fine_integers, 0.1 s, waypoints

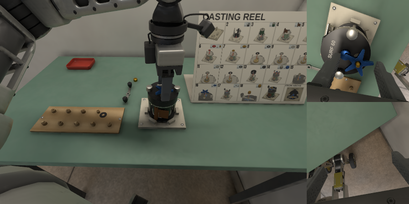R 400 -357 1075, 0 0 -100, 0 -100 0, 110. L 371 103 990, 0 0 -100, -90 -44 0, 58. Base. Head 22 45. Camera 115 30 1203, 65 26 -71, 37 -93 0
40021,-35674,107509,31416,-2,3,11000,37131,10328,98974,26613,-16651,20,5841,0,0,0,3795,7903

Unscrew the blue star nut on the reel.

40010,-35664,107456,31417,-5,1,11000,37128,10300,99005,28560,-13036,25,5841,-23,-2,1,3786,7903
